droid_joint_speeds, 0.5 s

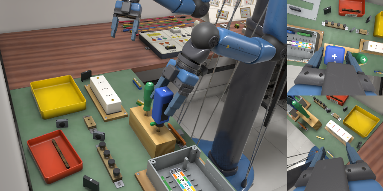R joints -1 -5 124 29 -97 -48, 447 -100 225, 30 49 -82, 85 -53 0, 68. L joints 11 -15 127 2 -84 -3, 429 277 177, 46 6 -88, 14 -99 0, 74. Torso joints 787. Base. Camera 738 907 684, -30 -76 -57, -95 31 8

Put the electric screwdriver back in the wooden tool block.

[0.00, 0.00, -0.01, 0.00, 0.00, 0.00, 0.27, 0.02, -0.12, 0.33, 0.00, -0.38, -0.01, 0.22, 0.000, 0.000, 0.000, 0.000]
